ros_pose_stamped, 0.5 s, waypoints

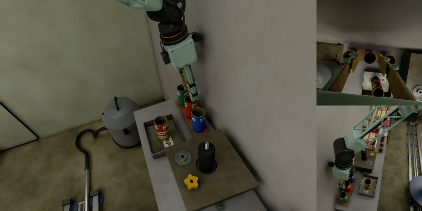R 931 435 161, 17 -1 -99, 0 -100 1, 63. Base. Camera 743 -105 659, 6 71 -70, 95 -24 -17
pose: {position: {x: 0.9309, y: 0.4350, z: 0.1611}, orientation: {x: 0.996, y: 0.001, z: 0.086, w: 0.003}}
gripper: {position: 0.0632}
base: {forward: 0.0000, left: 0.0000, turn_left: 0.000}

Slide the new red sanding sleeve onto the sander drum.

pose: {position: {x: 0.9246, y: 0.4300, z: 0.1136}, orientation: {x: 0.996, y: 0.001, z: 0.094, w: 0.000}}
base: {forward: 0.0000, left: -0.0002, turn_left: 0.000}
